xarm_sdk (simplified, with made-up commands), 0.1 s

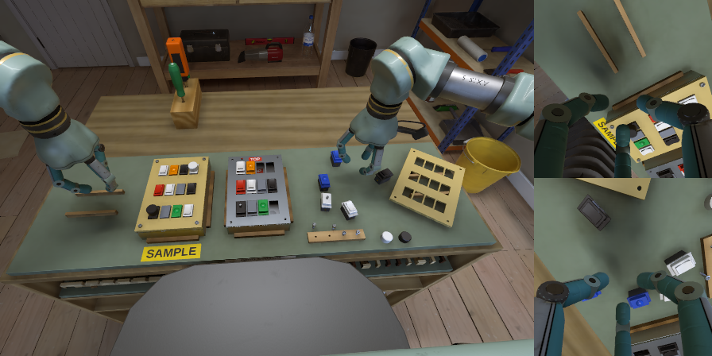R 498 -256 112, 0 0 -100, -62 79 0, 38, tips 0 -27 147, 23 13 146, -23 14 146. L 446 324 149, 0 0 -100, 100 -1 0, 37, tips 0 27 146, 23 -14 147, -23 -14 147. Base. Head -4 52. Camera 101 -5 578, 61 -4 -79, -7 -100 0
right.set_servo_cartesian([497.5, -256.3, 111.7, 179.9, 0.2, -142.0])
right.set_gripper_position(226)
right.move_thumb(0.0, -27.0, 146.7)
right.move_index(23.2, 13.4, 146.5)
right.move_middle(-23.3, 13.5, 146.4)
left.set_servo_cartesian([445.6, 324.2, 148.5, 179.8, 0.2, 89.6])
left.set_gripper_position(224)
left.move_thumb(0.0, 26.5, 146.2)
left.move_index(23.2, -13.6, 146.6)
left.move_middle(-23.0, -13.5, 146.5)
base.move(0.0, 0.0, 0.0)
head.move(-3.8, 52.1)

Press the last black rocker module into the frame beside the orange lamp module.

right.set_servo_cartesian([502.3, -326.5, 110.5, 180.1, 0.0, -154.7])
right.move_thumb(0.0, -26.5, 146.8)
right.move_index(23.4, 13.1, 146.6)
right.move_middle(-22.8, 13.2, 146.9)
left.set_servo_cartesian([445.7, 324.4, 148.3, 179.9, 0.2, 89.6])
left.set_gripper_position(222)
left.move_thumb(0.0, 26.3, 146.4)
left.move_index(22.5, -13.1, 146.5)
left.move_middle(-22.9, -13.2, 146.4)
base.move(-0.1, 0.1, 0.0)
